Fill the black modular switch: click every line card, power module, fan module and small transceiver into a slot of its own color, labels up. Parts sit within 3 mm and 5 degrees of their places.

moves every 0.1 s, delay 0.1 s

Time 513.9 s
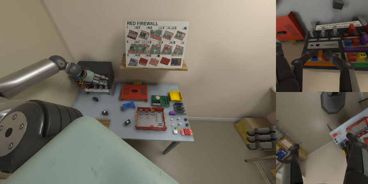C549 R606583262500600500417500555126t500425645i523574647m500574647r477574647e627505194 L419638399514583554403500526021t500518644i523398629m500480647r477398630e376568295

L504501473500500503500t500512503e495507477
L504506455496496507500t500507501e495505478
L508513449493490512500t500497498
L511523450491485517500t500493498
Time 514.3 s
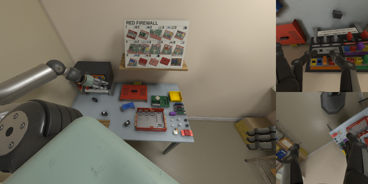C550 R606584262500600499417501555126t500425645i523574647m500574647r477574647e627505191 L420640384507585552403494522033t500530647i523398629m500480647r477398630e374570284

L507531457495483518500t500493498
L500535467501482515500e515479549
L492533476506483509500e513482537
L487526482509486504500e508487521
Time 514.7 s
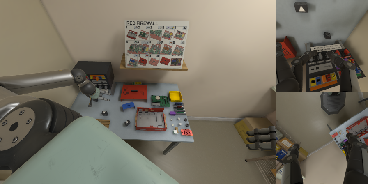C550 R606584262500600499417500555126t500425645i523574647m500574647r477574647e627505191 L420655368473584548404472494026t500523645i523397629m500480647r477398629e378560304

L486517487509490501500e503492508
L487509491508493500500e500494502
L485507491510491499500e499494499
L482507491513488499500e500493500
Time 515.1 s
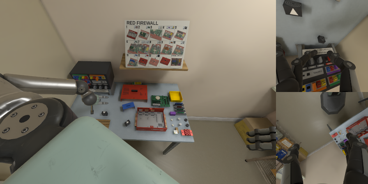C550 R605583262500600499417500555126t500425645i523574647m500574647r477574647e627505191 L416661364466577553406473479026t500523645i523397629m500480647r477398629e379558306

L482506491512488499500e501493502
L483503490509490499500e501492502
L485500488507491499500e500494501
L486499485506492498500
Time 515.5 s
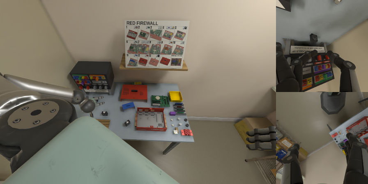C550 R605584262500600499417500555126t500425645i523574647m500574647r477574647e627505191 L408663360458569558411479460026t500523645i523397629m500480647r477398629e379555306

L487500480504494496500
L486501474503495494500
L488502473502497494500
L491504472499502494500
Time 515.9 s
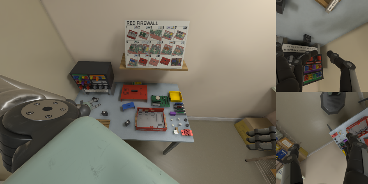C550 R605583262500600499417500555126t500425645i523574647m500574647r477574647e627505192 L401665349457570558414488450026t500523645i523397629m500480647r477398629e379548304

L495507473497507493500
L496508472497509493500
L497512468495514492500
L499518463493521492500e503500507
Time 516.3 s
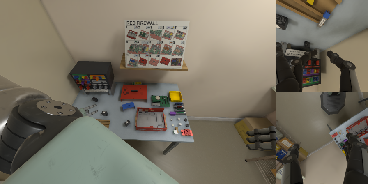C550 R606584262500600499417500555126t500425645i523574647m500574647r477574647e627505192 L400669338470576557408494460026t500523645i523397629m500480647r477398629e379546305

L500518466493522493500e505505510
L501515474494518495500e504506508
L502513483495515496500e503505506
L502511488496512498500
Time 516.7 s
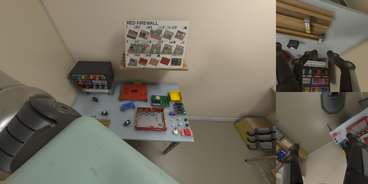C550 R606583262500600499417500555126t500425645i523574647m500574647r477574647e627505192 L401676326494584555401500489026t500523645i523397629m500480647r477398629e381547309

L502514495496509499500
L502517503497507498500
L501517511498505499500
L501515515
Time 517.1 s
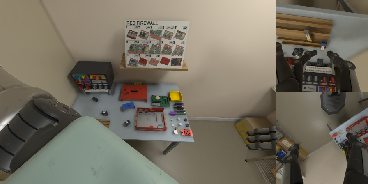C550 R606583262500600499417500555126t500425645i523574647m500574647r477574647e627505192 L402683325503586551400502502026t500523645i523397629m500480647r477398629e381550310

L501510512
L500504505500500500500
L500500501
L500499499
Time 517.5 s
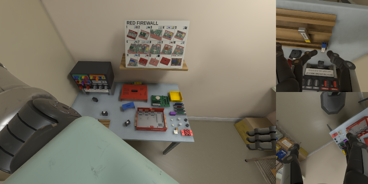C550 R606583262500600499417500555126t500425645i523574647m500574647r477574647e627505192 L402687330504587550400503503026t500523645i523397629m500480647r477398629e382553311

hold
hold
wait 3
L500499500
hold
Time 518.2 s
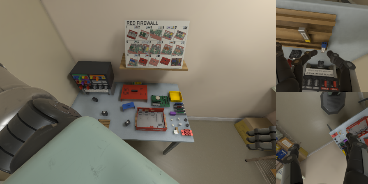C550 R606583262500600499417500555126t500425645i523574647m500574647r477574647e627505192 L402687330504587550400502503026t500523645i523397629m500480647r477398629e382553311

hold
L498506498500501500500
L496513497500502500500
L497515497
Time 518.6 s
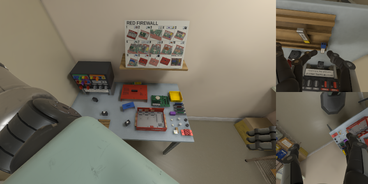C550 R606583262500600499417500555126t500425645i523574647m500574647r477574647e627505192 L401689330504586550400502504026t500523645i523397629m500480647r477398629e382553311

L499512498
L500507499
hold
hold
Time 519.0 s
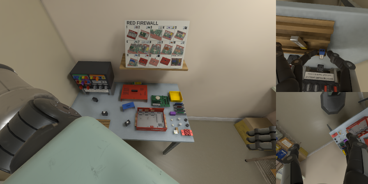C550 R606583262500600499417500555126t500425645i523574647m500574647r477574647e627505192 L401694330505587550400503505026t500523645i523397629m500480647r477398629e383559313

hold
L500499498t500496500m500504500
Lt500494500m500505500
Lm500505500
Lt500494500m500505500
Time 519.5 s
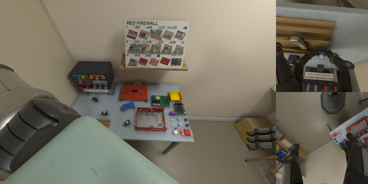C550 R606583262500600499417500555126t500425645i523574647m500574647r477574647e627505192 L401694329505587550400502505019t500519645i523397629m500483647r477398629e383559313

Lt500494500m500505500
Lt500494500m500505500
Lt500498499m500503499
Lt500496497i500503503m500508496r500503502
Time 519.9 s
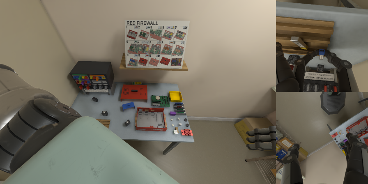C550 R606583262500600499417500555126t500425645i523574647m500574647r477574647e627505192 L401694329505587550400502505012t500515646i523397629m500486648r477398629e383559313

Lt500494496i500506505m500512494r500506505
Lt500493497r500506505
Li500506505m500511496r500506505
Li500506505r500506505
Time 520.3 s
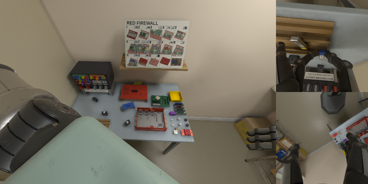C550 R606583262500600499417500555126t500425645i523574647m500574647r477574647e627505192 L401694329505587550400502505011t500515645i523403634m500487646r477404634e383559313

Lt500492498i500507505r500507505
L500498498i500507505r500507504
L501489498r500506504
L500479497i500505503r500507504
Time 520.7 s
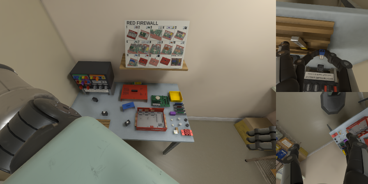C550 R606583262500600499417500555126t500425645i523574647m500574647r477574647e627505192 L401693329505587550400502505011t500515645i523410639m500487647r477411640e383559313

L500474489t500493497r500507504
L500474481
L503475486i500503502r500504502
L506475499
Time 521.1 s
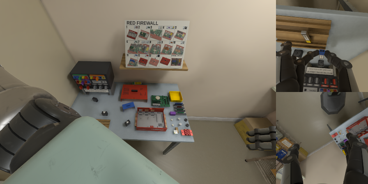C550 R606583262500600499417500555126t500425645i523574647m500574647r477574647e627505192 L401683324505587550400502505010t500515645i523414642m500487647r477418643e382550310

L510474516
L513474529500499500500r500502501e498467485
L515473535i500499499e498468482
L516471537
